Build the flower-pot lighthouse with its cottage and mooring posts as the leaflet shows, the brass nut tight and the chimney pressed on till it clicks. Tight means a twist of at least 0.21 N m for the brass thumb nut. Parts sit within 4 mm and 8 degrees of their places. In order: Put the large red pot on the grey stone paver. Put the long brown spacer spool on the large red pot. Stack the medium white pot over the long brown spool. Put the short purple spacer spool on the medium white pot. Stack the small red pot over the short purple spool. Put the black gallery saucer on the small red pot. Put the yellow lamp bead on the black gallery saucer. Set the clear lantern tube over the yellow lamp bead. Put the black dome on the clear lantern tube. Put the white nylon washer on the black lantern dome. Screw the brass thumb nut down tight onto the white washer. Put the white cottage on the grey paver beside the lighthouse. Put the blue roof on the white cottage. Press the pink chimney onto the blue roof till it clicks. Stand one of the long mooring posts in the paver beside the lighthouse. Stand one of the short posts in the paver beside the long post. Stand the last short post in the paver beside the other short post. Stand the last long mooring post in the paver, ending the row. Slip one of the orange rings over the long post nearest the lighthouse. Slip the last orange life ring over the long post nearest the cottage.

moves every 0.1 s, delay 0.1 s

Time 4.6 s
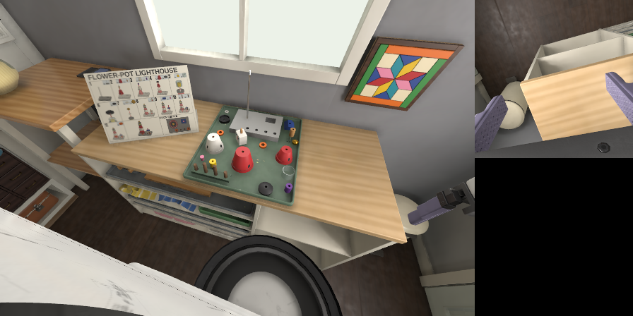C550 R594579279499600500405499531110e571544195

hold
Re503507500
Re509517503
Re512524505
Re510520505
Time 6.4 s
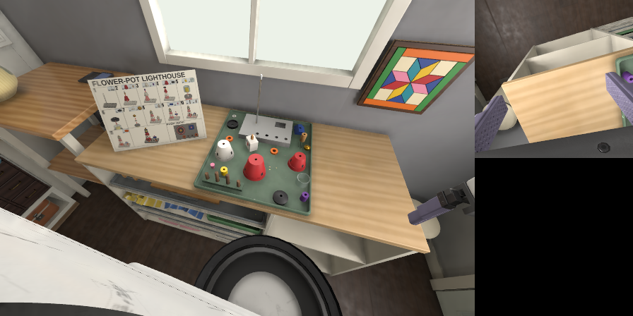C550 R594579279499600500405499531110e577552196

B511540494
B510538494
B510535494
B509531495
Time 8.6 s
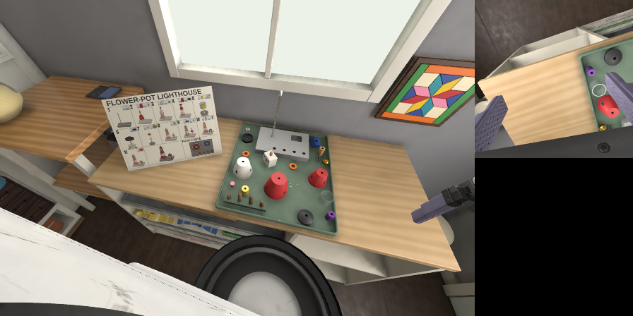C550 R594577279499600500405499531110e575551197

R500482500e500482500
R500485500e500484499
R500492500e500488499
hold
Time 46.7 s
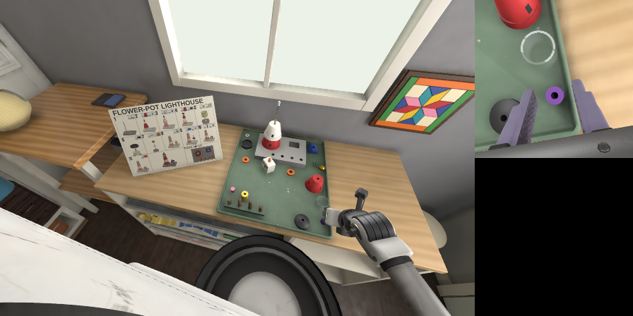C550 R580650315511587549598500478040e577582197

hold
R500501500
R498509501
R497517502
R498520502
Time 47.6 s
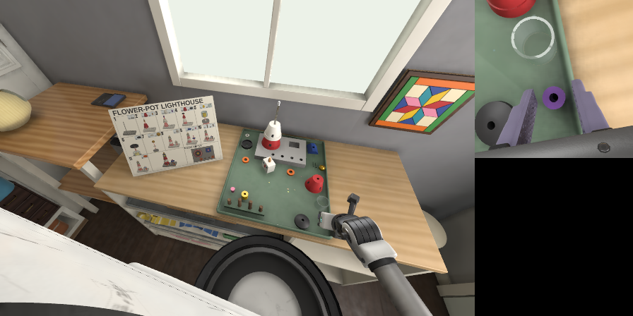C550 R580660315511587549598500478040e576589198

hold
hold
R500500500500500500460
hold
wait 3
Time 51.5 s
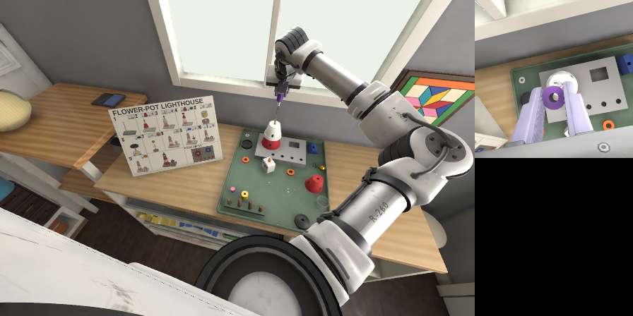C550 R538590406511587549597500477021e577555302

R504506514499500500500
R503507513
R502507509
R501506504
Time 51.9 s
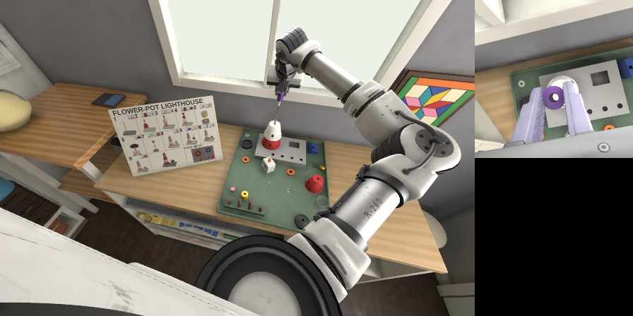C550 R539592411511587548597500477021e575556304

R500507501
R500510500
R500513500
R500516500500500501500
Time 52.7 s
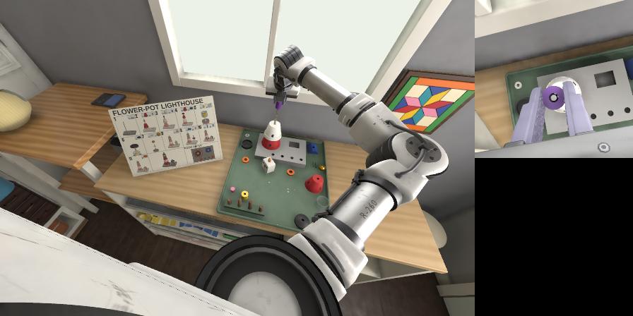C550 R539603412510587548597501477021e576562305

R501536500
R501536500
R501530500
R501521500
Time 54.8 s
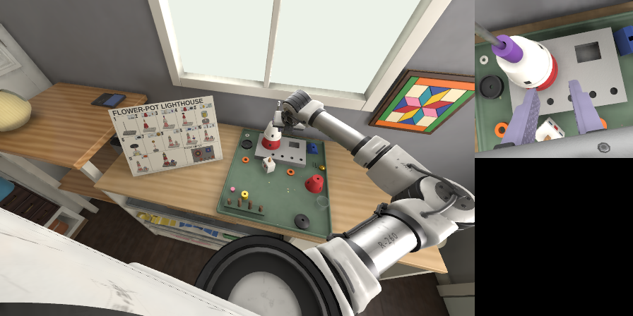C550 R548625392509587549598500481040e588573285

R534520461499496499500
R534520461499497500500
R534520461500496500500
R533520461500495500500
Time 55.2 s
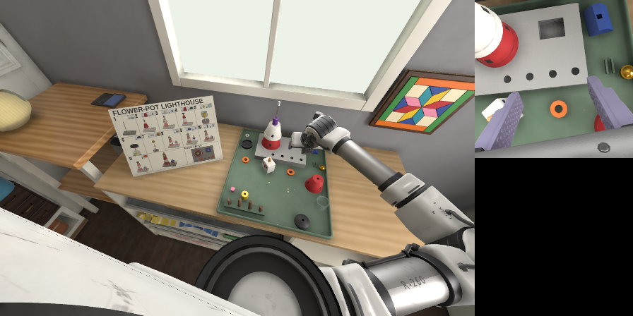C550 R563633375507587549599500487072e594578263

R532519462500496500500
R530518465500497500500
R523514473499497501500
R516510482
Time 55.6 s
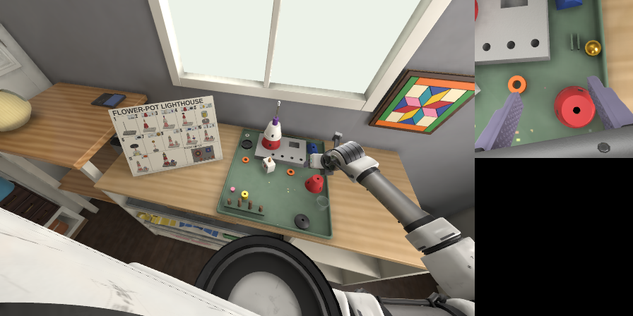C550 R577641359504586550600499493072e594581242

R508505491500499500500
R503502497
hold
R500500500
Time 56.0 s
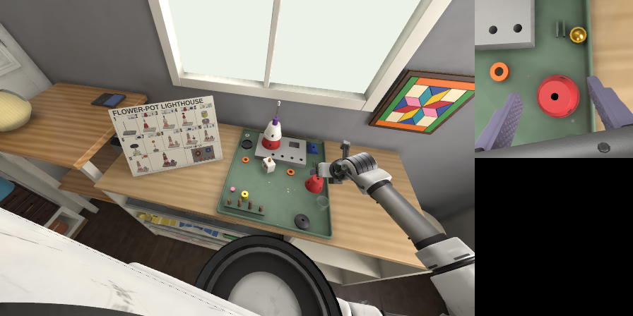C550 R581644355502586550600500495072e593582236

R499501500
R498510501
R497520502
R498525501
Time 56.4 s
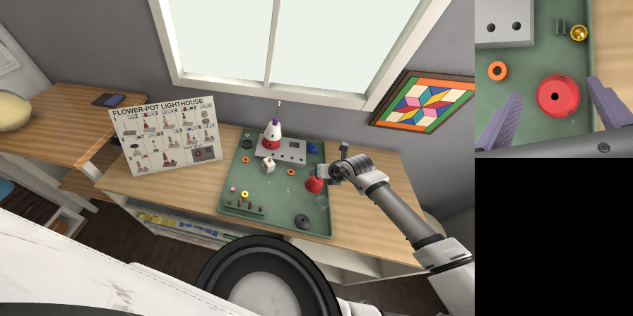C550 R580647355503586550600500495072e593583236

R499525500
R500520500
R500513500
R500506500
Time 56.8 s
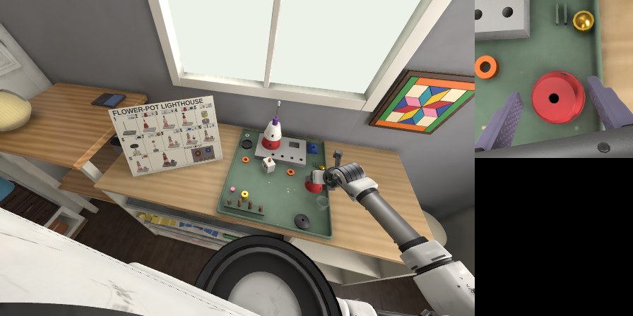C550 R580656355502586550600500495072e592589237

R500502500
hold
R500500500500500500460
R500500500500500500460
R500500500500500500460
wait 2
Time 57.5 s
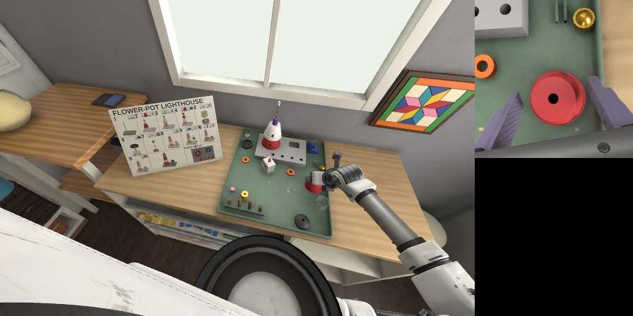C550 R580657355503586550600500495072e592590237

R500500500500500500460
R500498500500500500490
R500489500500500500490
R500477500500500500490
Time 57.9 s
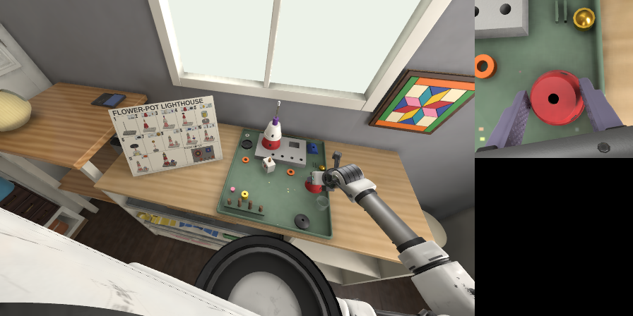C550 R580657355503586550600500495055e592589237

R500465500
R499458501
R496455507500502500500
R493455515500505500500
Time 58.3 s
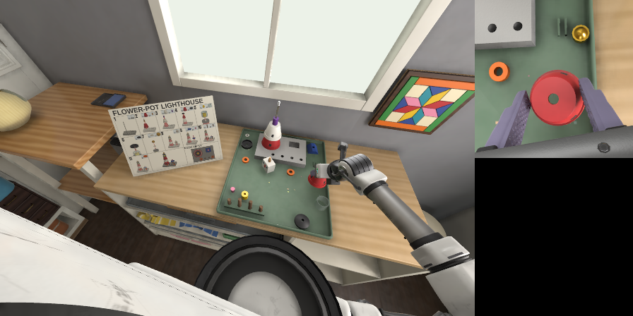C550 R580644355503586550600500495055e593582237

R489457524500508500500
R485459530500510500500
R483459533500511500500
R484459534501511500500
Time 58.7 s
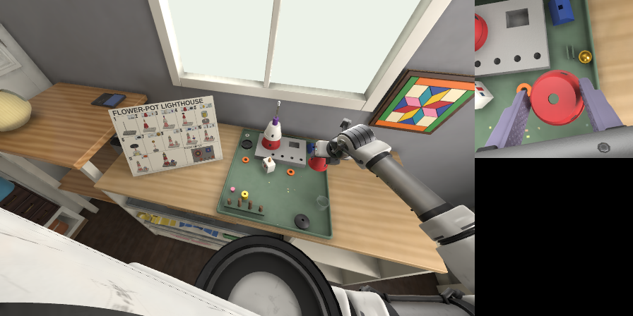C550 R575625364508587549599500484055e595572248

R484459534501511500500
R483459533500511500500
R482459533500511499500
R482460534501512499500
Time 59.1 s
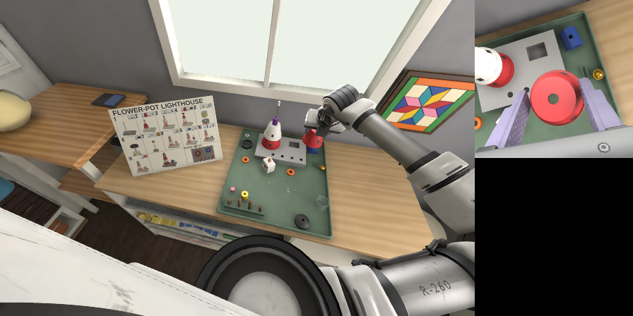C550 R568608378516587547595500468055e593561267

R481462534501513500500
R478465535501513500500
R474469536501514500500
R471475536500514500500
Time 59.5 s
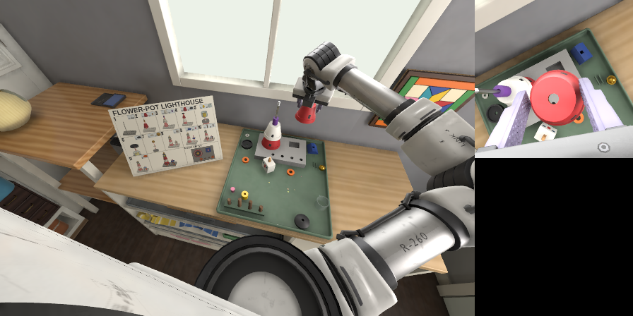C550 R560592393525587544587500451055e584550286

R467485534500513500500
R466495531501511499500
R472503523501508499500
R481506514501505500500
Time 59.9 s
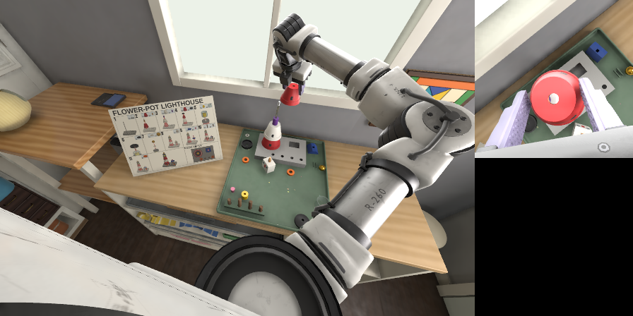C550 R546585408533587538576500435055e570545306

R491505506
R497502501500501500500
hold
hold
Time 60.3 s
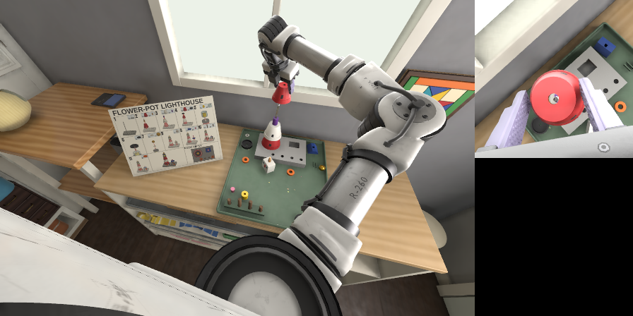C550 R541587411535586536573500431055e565545312

R500507500
R500514501
R499521501
R498524501
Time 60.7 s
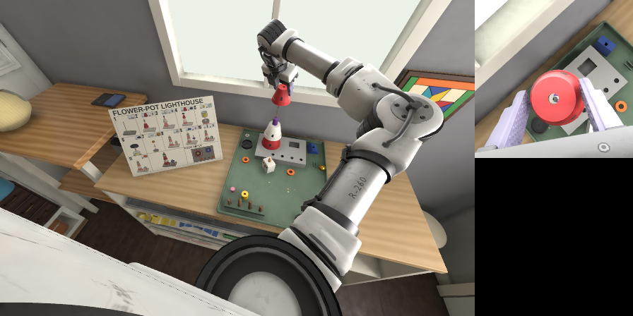C550 R541590411535586536572500431055e565546312

R498521501
R499515500
R499507500
R500502500
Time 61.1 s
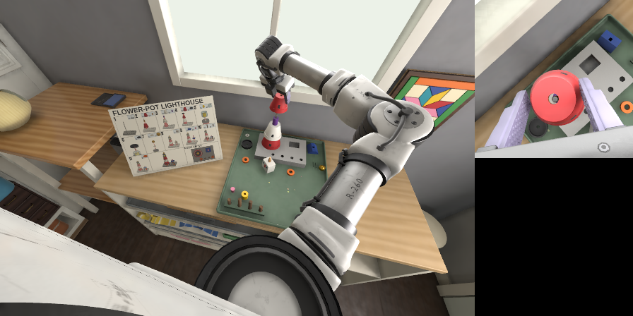C550 R540599412535587536573500431055e566550313

hold
hold
R499504500
R499508500
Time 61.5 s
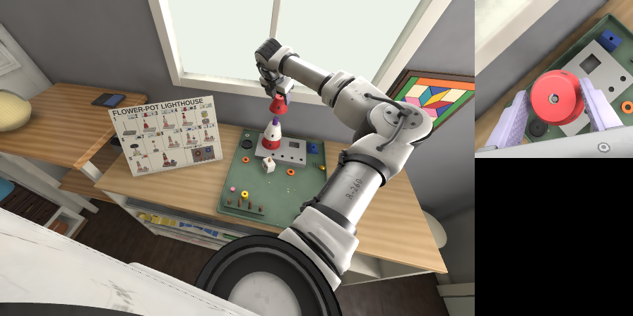C550 R540600412535587536573500431055e566551313

R499509500
R500508500
R500509500
R500512500
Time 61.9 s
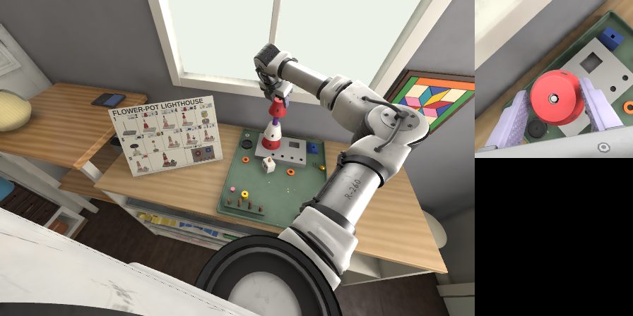C550 R540603412535587536573500431055e566552313

R500516500
R500519500
R500522500
R500523500
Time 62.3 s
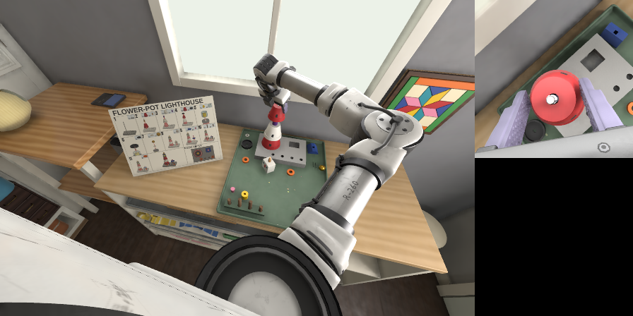C550 R540611412535587536572500431055e567555313

R500525500
R500527500
R500521500
R500513500
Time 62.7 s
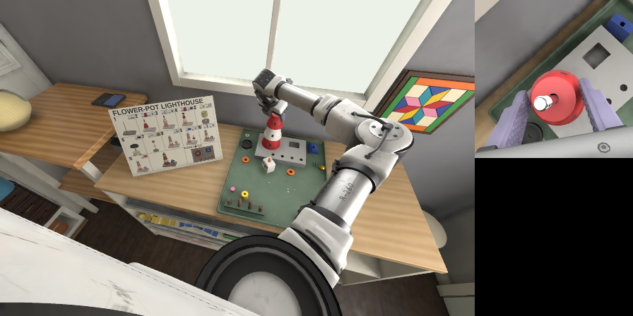C550 R540622412535587536573500431055e567561314

R500505500
R500501500
hold
hold
R500500500500500500510
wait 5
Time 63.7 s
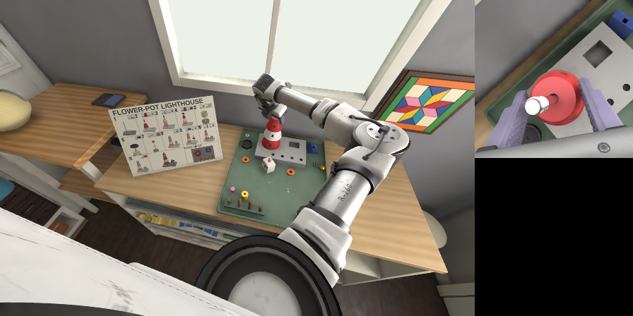C550 R540624412535587536573500431055e567563314

hold
hold
R497498496
R491495490
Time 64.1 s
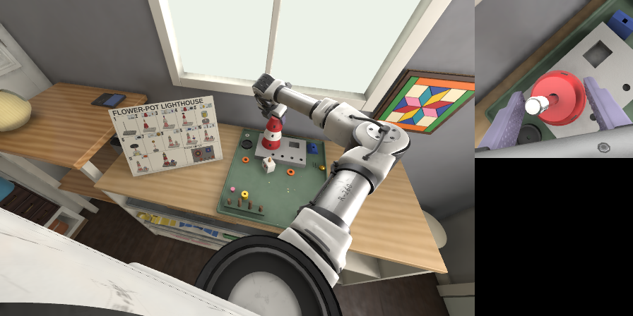C550 R540624412535587536573500431065e567563314

R483493485500501500500
R476494484499503501500
R470505491499506502510
R468522504498511503500
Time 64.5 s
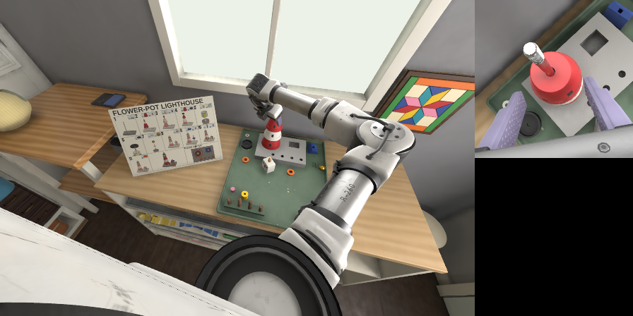C550 R533622406535587535571500430065e567561314

R471534511497513504500
R475537512497513504500
R479536510497513504500
R481534508498514504500
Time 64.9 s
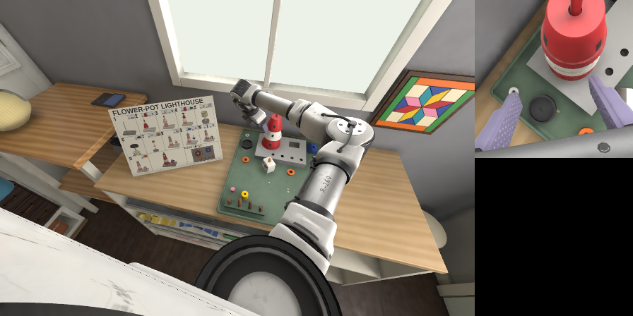C550 R521634409536590526558500418075e556568324

R483533507498515504500
R484533506498515505500
R486530506499513504500
R489523505499509503500
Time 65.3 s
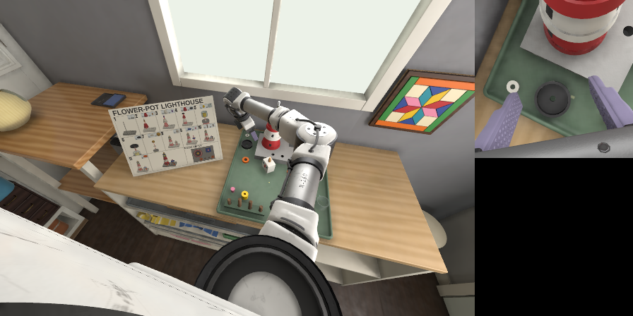C550 R513648412534593514539500408075e545578331

R493514503500505502500
R497505501500502501500
hold
R500499500
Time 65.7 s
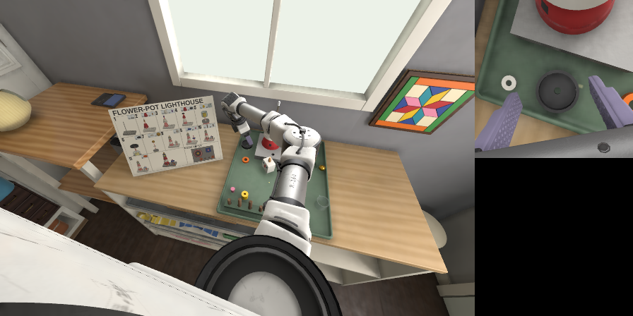C550 R510655413533594510530500404075e539582333

R500500500
R500505500
R500513499
R499520499
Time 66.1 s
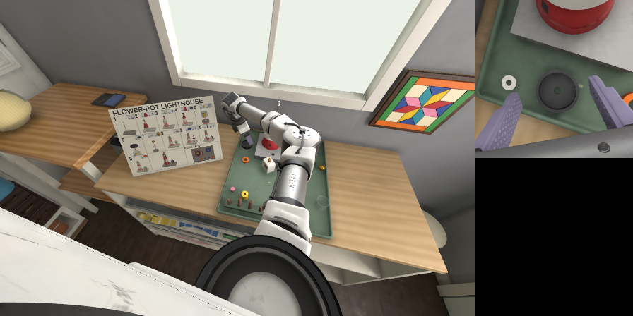C550 R510656413533594510530500405075e539583333

R499522499
R500520499
R500514500
R500509500
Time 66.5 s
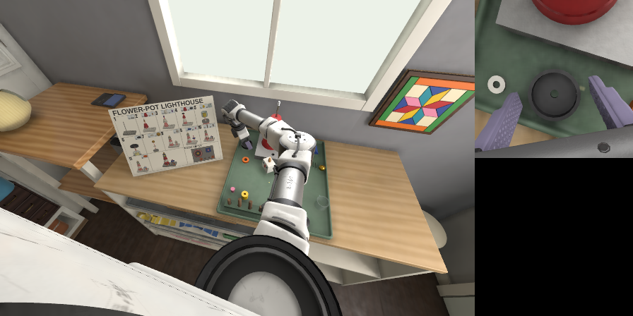C550 R510664413533594510530500405075e538587333

hold
hold
R500499500500500500460
R500500500500501500460
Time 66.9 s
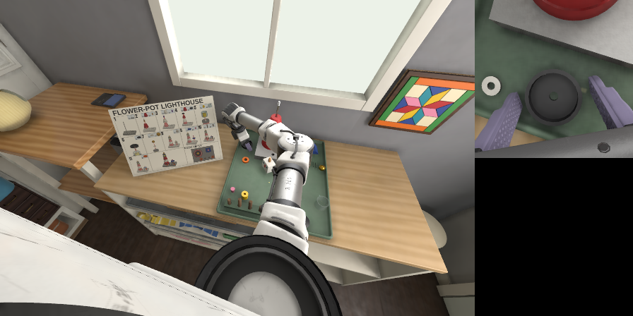C550 R510667413533594510530500405075e537588333

R500500500500500500460
R499500500500500500500
hold
hold
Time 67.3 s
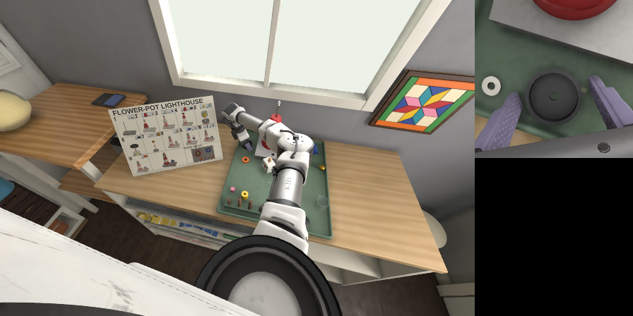C550 R510667413533594510529500404075e537588333

hold
hold
R501500500500500500460
R501500500500500500460
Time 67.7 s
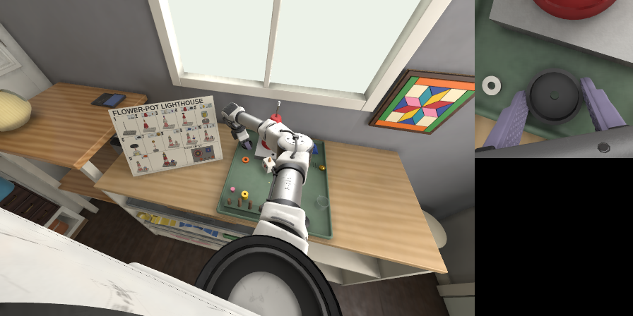C550 R509667413533594510529500404057e537588333

R500498500500500500490
R500489500500500500490
R500478500500500500490
R500466500
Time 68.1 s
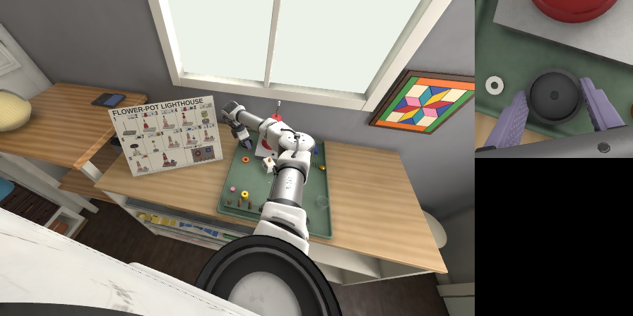C550 R510664413533594510529500404057e537587333

R500458499500499500500
R503455496500497500500
R507454492500493500500
R512453487499488500500
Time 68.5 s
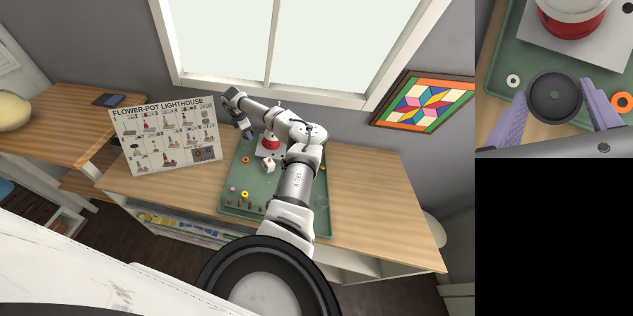C550 R510646412532594512533500406057e542578332

R515453483499485500500
R517453481500483500500
R517453481499482500500
R518454482499482500500
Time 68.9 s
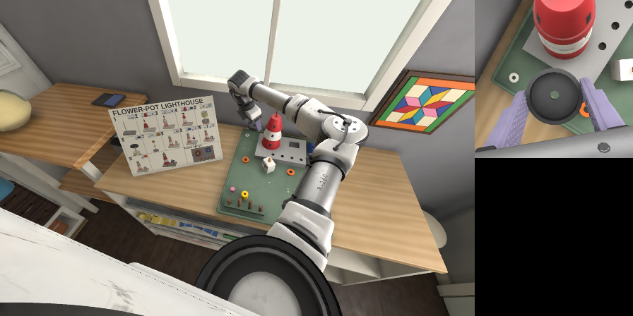C550 R517625405529594519554501416057e555567325

R518456484499481500500
R518460488499481500500
R517463493499481500500
R520465500500483500500
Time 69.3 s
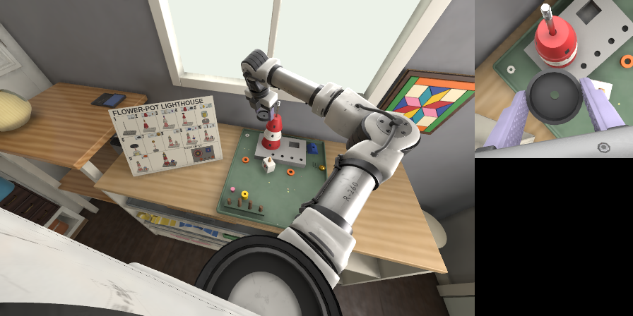C550 R525607399523594526575500434057e567557314

R524467507500485500500
R522477511500488500500
R516487512500491500500
R508495508
